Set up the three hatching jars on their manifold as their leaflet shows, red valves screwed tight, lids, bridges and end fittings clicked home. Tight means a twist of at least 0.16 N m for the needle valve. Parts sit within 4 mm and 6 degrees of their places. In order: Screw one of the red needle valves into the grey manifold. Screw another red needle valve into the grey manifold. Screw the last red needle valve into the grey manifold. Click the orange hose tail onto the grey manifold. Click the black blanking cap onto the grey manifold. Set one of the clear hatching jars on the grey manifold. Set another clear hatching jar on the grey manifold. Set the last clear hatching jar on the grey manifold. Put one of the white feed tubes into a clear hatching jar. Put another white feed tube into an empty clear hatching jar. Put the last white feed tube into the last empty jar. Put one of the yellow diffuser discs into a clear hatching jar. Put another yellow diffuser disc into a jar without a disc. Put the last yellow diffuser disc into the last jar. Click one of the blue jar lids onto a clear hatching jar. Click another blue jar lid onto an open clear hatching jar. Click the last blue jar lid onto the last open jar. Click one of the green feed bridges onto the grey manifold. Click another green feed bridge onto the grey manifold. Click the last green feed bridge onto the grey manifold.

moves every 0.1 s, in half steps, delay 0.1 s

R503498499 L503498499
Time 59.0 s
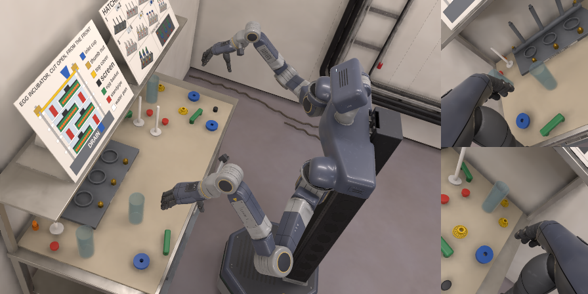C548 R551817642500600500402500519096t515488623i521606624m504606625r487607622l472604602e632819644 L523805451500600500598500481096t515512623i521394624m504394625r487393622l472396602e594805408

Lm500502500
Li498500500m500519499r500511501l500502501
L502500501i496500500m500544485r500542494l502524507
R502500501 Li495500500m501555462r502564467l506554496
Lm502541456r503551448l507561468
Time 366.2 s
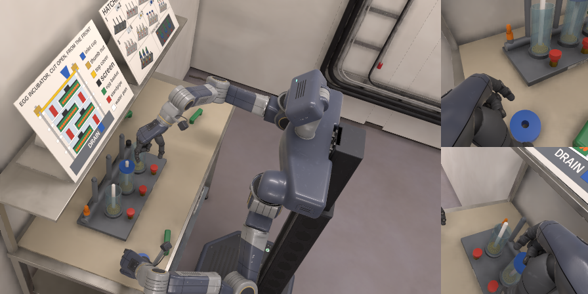C548 R491807497507597476407498464040t515509625i515585625m506543574r490540566l479539560e547795580 L493857427519587546591502459048t515496625i515410626m507456574r490460566l479461560e576844402

L508536513t500496500i500504500
L506536513t500496500i500504500
L506526508i500504500
L505512504t500497500i500504500
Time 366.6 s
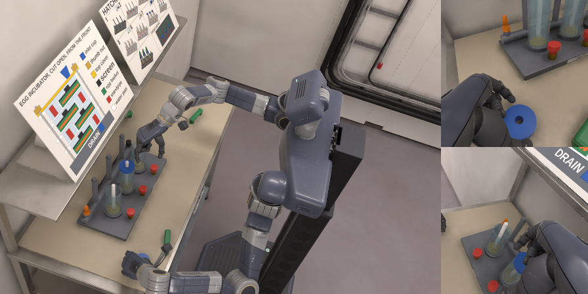C548 R491807497507597476407498464040t515509625i515585625m506543574r490540566l479539560e547795580 L494864429519586547592502460040t515491625i515416626m507456574r490460566l479461560e578848405

Lt500497500i500505500
Lt500497500i500505500
Lt500497500i500505500
Lt500496500i500501500
Lt501493499i501508499m500500499l500500499
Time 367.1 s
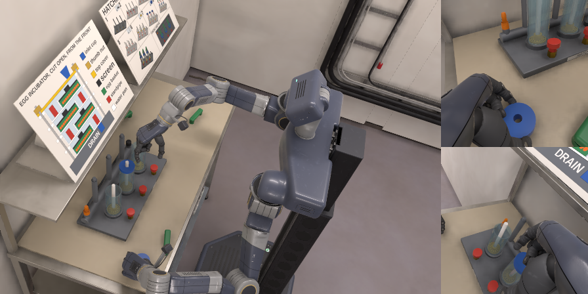C548 R491807497507597476407498464040t515509625i515585625m506543574r490540566l479539560e547795580 L494865429519587547592502460035t515488625i515421626m507456574r490460566l479461560e579849406

Lt501484498i502516497m500500497r500500497l500500498
Lt502478496i503524495l501500497
Lm500500497r500500497
Lt501476496i502524495m500500497r500500497l501499497
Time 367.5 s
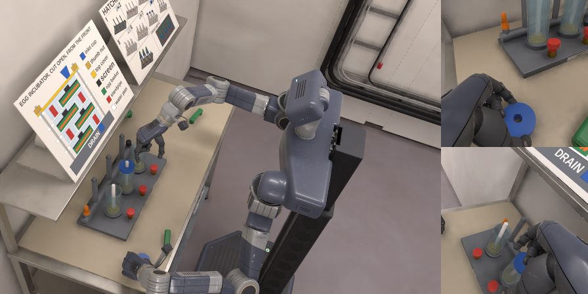C548 R491807497507597476407498464040t515509625i515585625m506543574r490540566l479539560e547795580 L494865429519587547592502460032t515486624i516423625m507456571r490460563l479461557e579849406

Lm500500497
Lm500500497r500500497l500500498
Lt502476496m500500497r500500497l500500498
hold
L501498503m500500497r499499497l500499498
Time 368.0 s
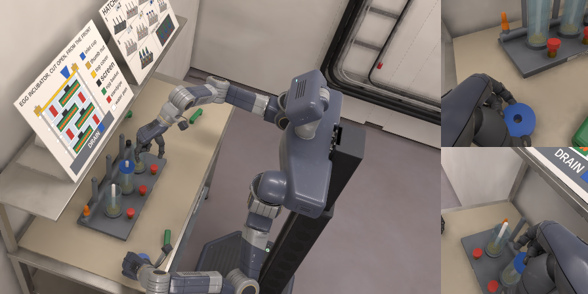C548 R491807497507597476407498464040t515509625i515585625m506543574r490540566l479539560e547795580 L494865429519587547592502460032t515487624i515423625m507456566r491460559l479461553e579849406

hold
hold
Lm500499498r500499499l500499499
hold
Lr500499499l501502502
Ll501502502
hold
Ll501501501
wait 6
L504478501
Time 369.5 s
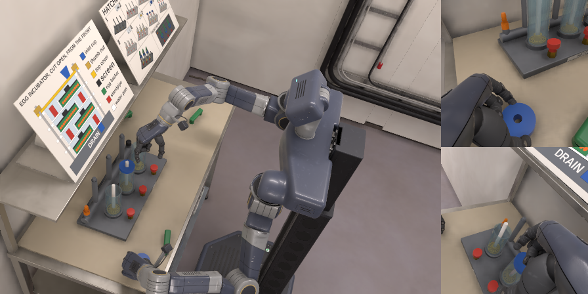C548 R491807497507597476407498464040t515509625i515585625m506543574r490540566l479539560e547795580 L494865430519587547592502460033t515487624i515423625m507455563r490458557l479462554e579849406

L502458505
L495450513499496502500e487482483
L487448525500492500500
L477440541500488500500
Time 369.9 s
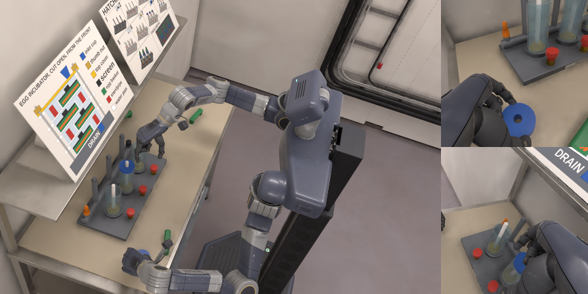C548 R491807497507597476407498464040t515509625i515585625m506543574r490540566l479539560e547795580 L493858431518587547592502461033t515487624i515423625m507455563r490458557l479462554e577847404

L469430552500484500500
L467424558502482501500
L465420562502482501500
L465420564502480501500e443458486
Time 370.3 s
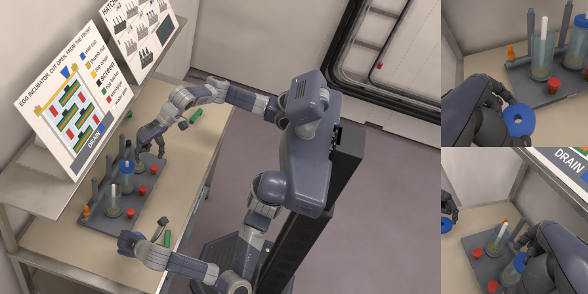C548 R491807497507597476407498464040t515509625i515585625m506543574r490540566l479539560e547795580 L487844441513586549596502471033t515487624i515423625m507455563r490458557l479462554e570842401

L465420564502480501500
L463424563500480500500
L461426567500478500500
L461434569502478501500
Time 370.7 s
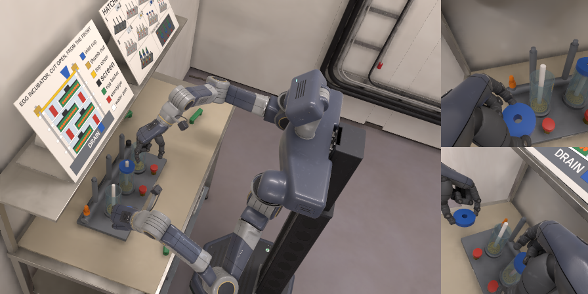C548 R491807497507597476407498464040t515509625i515585625m506543574r490540566l479539560e547795580 L478827454506586550599502486033t515487624i515424625m507455563r490458557l479462554e556832399

L463444568502478501500
L465462562500480500500e444456520
L469482557500482500500e454466522
L476498544500484500500
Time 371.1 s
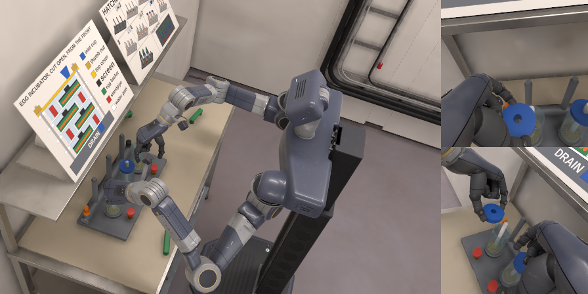C548 R491807497507597476407498464040t515509625i515585625m506543574r490540566l479539560e547794580 L469815469498586551600501501033t515487624i515424625m507455563r490458557l479462554e542822403

L483506534498488499500
L493506519
L500502506499498502500
hold
